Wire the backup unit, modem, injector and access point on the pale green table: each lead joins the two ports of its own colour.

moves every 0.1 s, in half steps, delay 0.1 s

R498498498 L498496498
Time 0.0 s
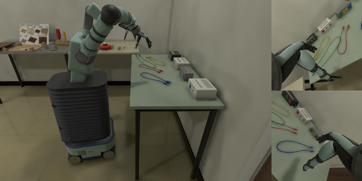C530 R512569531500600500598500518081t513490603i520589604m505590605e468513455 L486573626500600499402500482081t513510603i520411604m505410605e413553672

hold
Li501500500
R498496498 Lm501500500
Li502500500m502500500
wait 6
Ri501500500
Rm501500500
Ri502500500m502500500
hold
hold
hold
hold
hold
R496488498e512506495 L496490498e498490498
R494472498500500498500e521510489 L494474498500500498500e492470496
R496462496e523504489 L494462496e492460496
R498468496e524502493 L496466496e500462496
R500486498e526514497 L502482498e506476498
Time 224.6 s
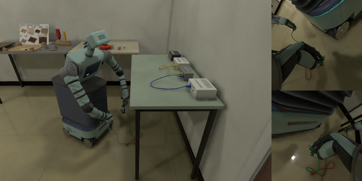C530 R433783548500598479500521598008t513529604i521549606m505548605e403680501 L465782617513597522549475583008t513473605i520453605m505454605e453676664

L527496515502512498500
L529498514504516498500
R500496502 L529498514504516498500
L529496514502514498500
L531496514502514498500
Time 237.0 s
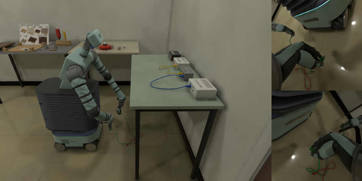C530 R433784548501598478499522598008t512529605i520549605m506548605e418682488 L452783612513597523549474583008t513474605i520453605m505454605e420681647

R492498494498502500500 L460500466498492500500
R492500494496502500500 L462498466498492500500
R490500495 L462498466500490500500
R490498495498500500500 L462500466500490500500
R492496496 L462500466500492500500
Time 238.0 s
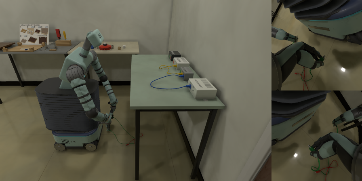C530 R429785545500597474500526597008t513529605i520550606m506548605e415683487 L432785594509597524534475591008t513474605i520453605m505454605e408685646

R496498498 L494498494
L498498498500498500500
hold
hold
R500500498498500498500 L500498500
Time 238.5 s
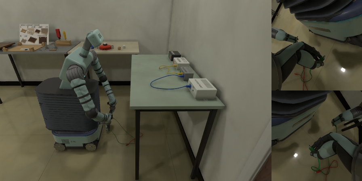C530 R429785545500597474500526597008t513529605i520550606m506548605e415683487 L431785593509597524533474591008t513474605i520453605m505454605e407686646

R500504498 L500504498502502498500
R500510498498496496500 L500510496502502494500
R500516498498494494500 L500516494502502492500
R502520496498494492500 L500520494502502492500
R502522494496494492500 L502522492500502492500
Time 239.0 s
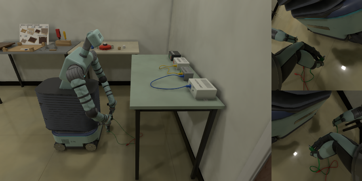C530 R429789544504596472498528596008t513529605i520550606m506548605e414684489 L431788592513596525533472590008t513474605i520453605m505454605e407687643

R502522496496494492500 L502524492500500492500
R502522496498494492500 L500524492502502492500
R502524496498494492500 L498522492502502492500
R502524494496494492500 L500522492502502492500
R500522494496494492500 L500524494502502492500
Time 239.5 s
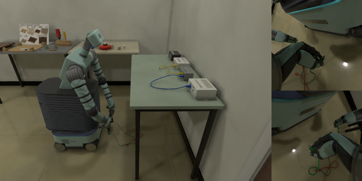C530 R430796543513595470494531595008t513529605i520550606m506548605e413686496 L432796590520595525532469589008t513474605i520453605m505454605e407688634

R500522496498494494500 L500522492502502492500
R500520496498494494500 L502520492502502494500
R502516496496494492500 L500518494502502494500
R502510498 L500510496500502494500
R502504498500498498500 L498502498t498487496e509488445
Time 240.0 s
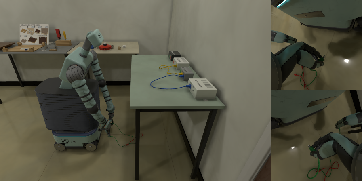C530 R431803541520593468491534594008t513529605i520550606m506548605e412687506 L432803588527593526532466588008t513474605i520453605m505454605e408688619

R500500498500498498500 L498498500502500498500
R498496500
Rt500511496
hold
hold
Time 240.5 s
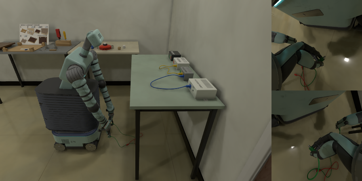C530 R431804541521592468490534593008t513529605i520550606m506548605e412687510 L432803588528592526532465588008t512474605i520453605m505454605e409686612

hold
hold
Lt501487496
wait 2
R498492502
R496492504500496500500 L498496504500498500500
